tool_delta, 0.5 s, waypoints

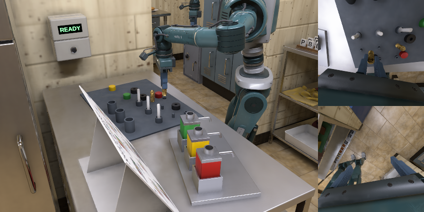R 208 387 1826, 0 100 0, 25 0 97, 110. L 10 453 1098, 0 100 1, -17 -1 98, 19. Base. Camera 1475, -1 45 89, 100 2 0

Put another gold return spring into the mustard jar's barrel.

R500500500 L485322436501500501497 B500500500
